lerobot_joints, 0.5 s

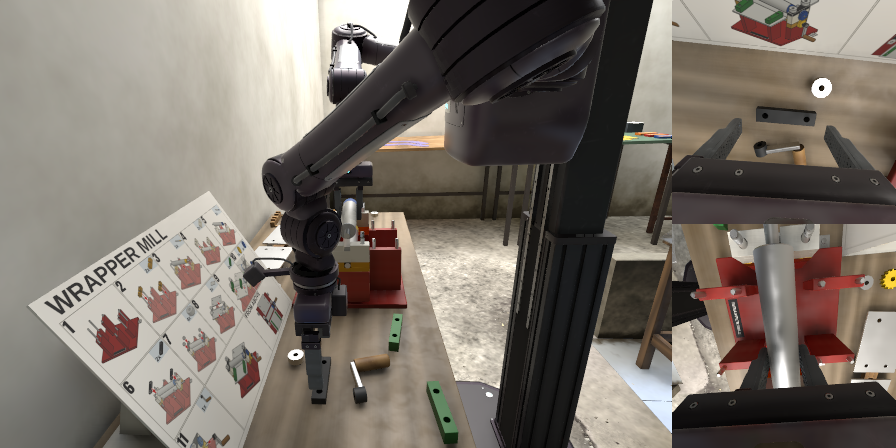R joints 106 22 -113 121 -68 4 97, 350 -54 168, 0 0 -100, 100 1 0, 35. L joints 94 64 -124 112 -61 -10 -44, 383 303 59, 0 0 -100, 1 -100 0, 105. Torso joints 746. Base. Camera 306 763 440, 9 -94 -34, -100 -8 -4
{"right_j1.pos": 106.2, "right_j2.pos": 22.0, "right_j3.pos": -113.2, "right_j4.pos": 121.5, "right_j5.pos": -68.1, "right_j6.pos": 4.0, "right_j7.pos": 96.8, "right_grip.pos": 32, "left_j1.pos": 93.9, "left_j2.pos": 64.2, "left_j3.pos": -124.4, "left_j4.pos": 112.4, "left_j5.pos": -60.5, "left_j6.pos": -10.0, "left_j7.pos": -44.4, "left_grip.pos": 95, "t1.pos": 746.2, "forward.pos": 0.0, "left.pos": 0.0, "turn_left.pos": 0.0}

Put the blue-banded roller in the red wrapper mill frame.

{"right_j1.pos": 104.9, "right_j2.pos": 22.6, "right_j3.pos": -113.8, "right_j4.pos": 121.3, "right_j5.pos": -67.0, "right_j6.pos": 2.4, "right_j7.pos": 96.4, "right_grip.pos": 21, "left_j1.pos": 93.8, "left_j2.pos": 64.3, "left_j3.pos": -124.4, "left_j4.pos": 112.4, "left_j5.pos": -60.5, "left_j6.pos": -10.0, "left_j7.pos": -44.4, "left_grip.pos": 95, "t1.pos": 746.4, "forward.pos": 0.0, "left.pos": 0.0, "turn_left.pos": 0.0}
